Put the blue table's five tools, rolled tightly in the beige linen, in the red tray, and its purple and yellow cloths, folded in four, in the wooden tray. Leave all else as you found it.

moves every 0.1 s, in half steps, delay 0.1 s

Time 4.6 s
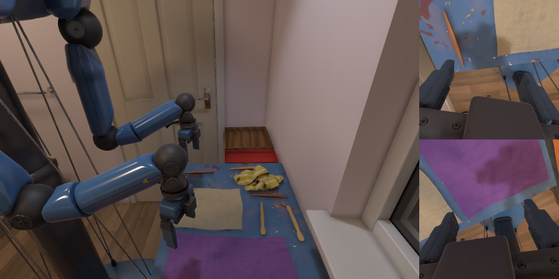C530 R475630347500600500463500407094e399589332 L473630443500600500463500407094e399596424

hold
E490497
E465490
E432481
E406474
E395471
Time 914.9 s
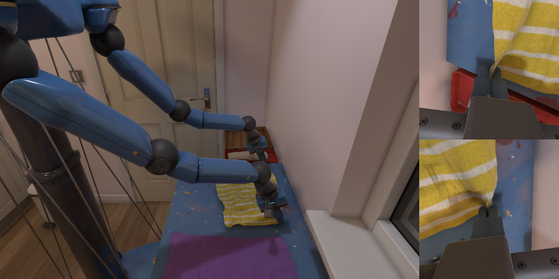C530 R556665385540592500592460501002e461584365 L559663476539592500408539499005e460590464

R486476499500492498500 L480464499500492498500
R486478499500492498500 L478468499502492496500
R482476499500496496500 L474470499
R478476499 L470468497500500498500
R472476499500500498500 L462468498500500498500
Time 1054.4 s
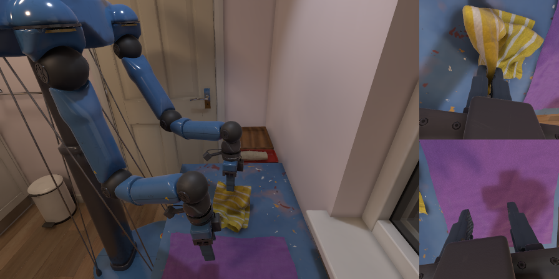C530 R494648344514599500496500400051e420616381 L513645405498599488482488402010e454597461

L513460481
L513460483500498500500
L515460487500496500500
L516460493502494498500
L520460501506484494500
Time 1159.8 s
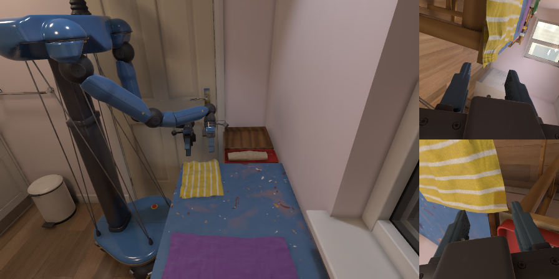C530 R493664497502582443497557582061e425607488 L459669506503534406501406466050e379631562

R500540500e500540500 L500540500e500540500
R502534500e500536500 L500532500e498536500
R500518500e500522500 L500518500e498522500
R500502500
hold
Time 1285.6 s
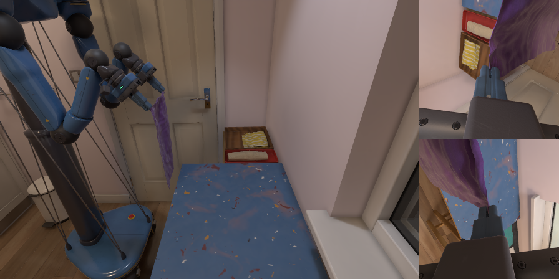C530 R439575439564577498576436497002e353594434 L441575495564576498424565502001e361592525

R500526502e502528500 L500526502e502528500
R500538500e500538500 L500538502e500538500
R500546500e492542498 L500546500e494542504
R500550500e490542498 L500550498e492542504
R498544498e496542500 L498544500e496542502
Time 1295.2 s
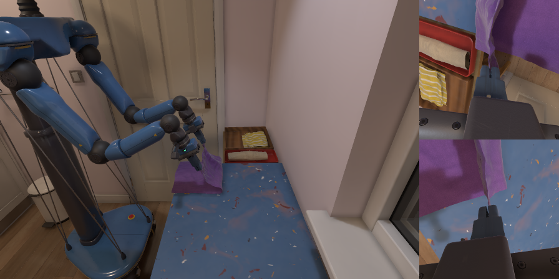C530 R480644434541591498591459496002e381618433 L482644491541591499409541504001e388614520

R466526499500500510500 L466528503500500510500
R466528501500500510500 L468528503500500508500
R468530501500500510500 L468528501500500508500
R470528501500500508500 L466528503500500510500
R468530499500500508500 L468528503500500510500
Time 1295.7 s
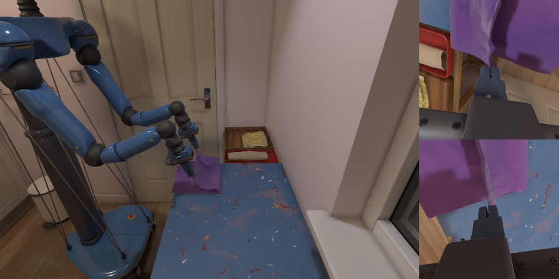C530 R471652434532595499594467496002e375621433 L473652491532595499405532504001e383617522

R470528499500500510500 L470530501500500510500
R472528499500500510500 L470528501500500510500
R472528499500500510500 L472528501500500508500
R472528499498500510500 L472528501500500508500
R472528499498500508500 L472528501500500510500
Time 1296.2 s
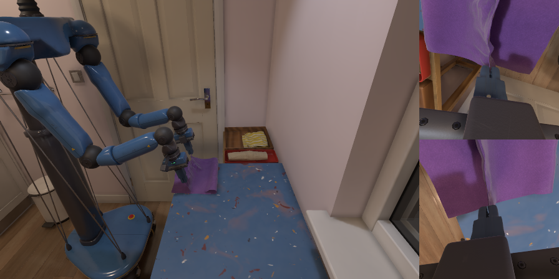C530 R463660434524597499597476496002e371622432 L465660491524597499403524504001e379619523

R472528501500500508500 L472526503502500510500
R476524501500500510500 L474524503502500510500
R478522499500500510500 L476524501500500508500
R480520499500500508500 L480522501500500508500
R482518499500500506500 L484518501500500506500
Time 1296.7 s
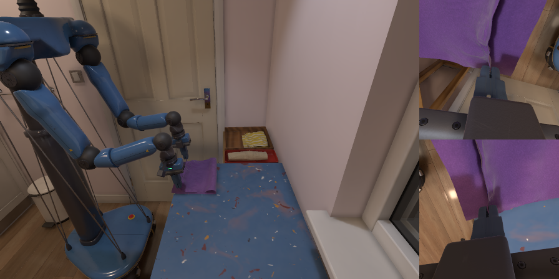C530 R456667434516599500599484496002e368623432 L458668491516599499401516504001e376620524

R486516498500500504500 L486514500500500506500
R488514498500500504500 L486512502
R490508498498500504500 L490508502500500504500
hold
R500500500
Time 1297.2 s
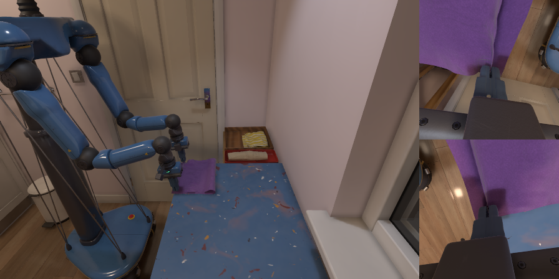C530 R453671434512599499599488496002e367624432 L455671491512599499401512504001e375621524

R500500500500500500500
hold
L500500502
R494504502500500504500 L496502504500500502500
R492508504500500506500 L494506506502500506500
R494506502500500506500 L496506504502500508500
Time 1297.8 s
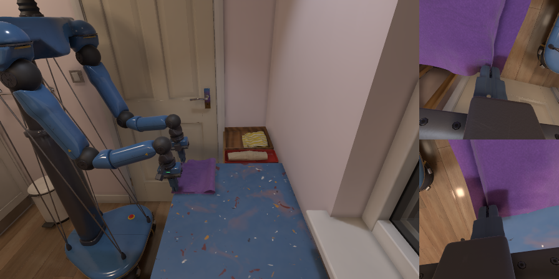C530 R452672435510599500599490496002e367624432 L454671492510600500401510505001e376621524

R494506502500500508510 L498502502500500508510
R496506500500500512507 L498500502500500510507
R498504500500500512513 L498500502500500510513
R496504500498500510500 L498502502500500510500
R494498500498500508510 L494500500500500508517
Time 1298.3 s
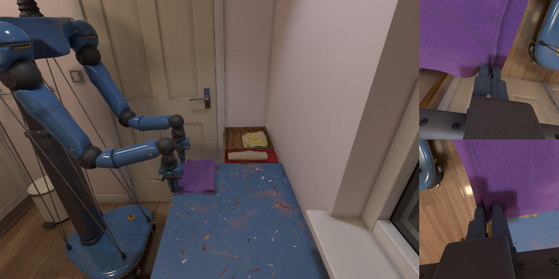C530 R451673435501600500600499496008e371622432 L454672492501600500400501504007e379619523

R492498500500500508500 L492496500500500508500
R492498500500500506521 L492496498500500506522
R492498500500500504500 L492498500
R492498500500500502508 L492500500500500502507
R492500500 L492500500
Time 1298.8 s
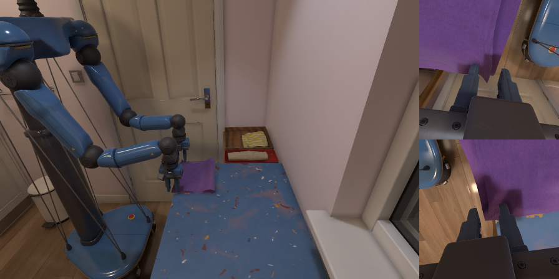C530 R449672435496600500600504496037e372622432 L451672492496600500400496504036e380619523

R492500502 L492500500
R492498502 L492500500
R492498500 L494498500
hold
L498498500500500498500
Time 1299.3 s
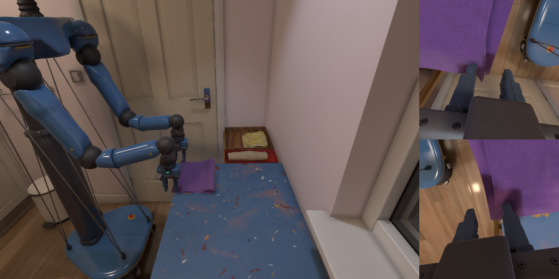C530 R447672435496600500600504496037e370623432 L450672493496600500400496504036e379619523

R502494500500500496500 L500494500500500496500
R502486500500500494500 L500488500500500494500
R500478500500500494500 L500480500500500494500
R498472500500500494500 L498472500500500494500
R498464500500500494500 L498464500500500494500
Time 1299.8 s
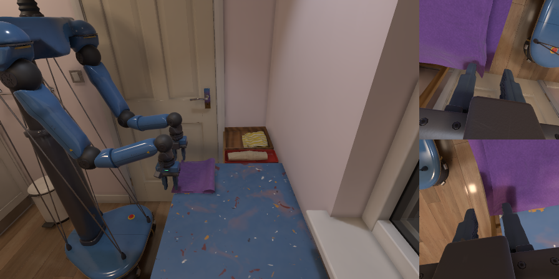C530 R447668435501600500600499496037e368623432 L450667493501600500400501504036e376620524

R500462502500496494503 L500462502498496496500
R502472508498486498500 L502474508490486502500
R506482512494476502504 L502486514484476507503
R508486514492472502500 L503490516480472509500
R509486516492472500503 L503492516480472509500
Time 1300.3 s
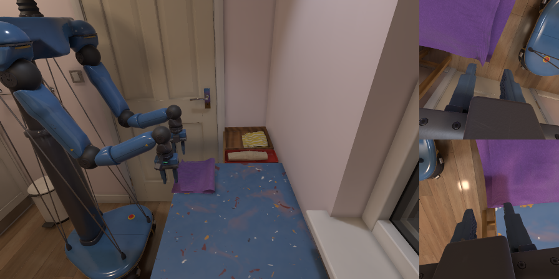C530 R449661437503600496599498512041e370623434 L450661495500599489401499489037e377621527

R506484514494472500500 L503494516480472509500
R506484512494472502500 L502494514480472509500
R506484514492472502500 L504494512480472509500
R506486514492472500504 L504494512480472507503
R508486514494472500500 L504496514482472507500
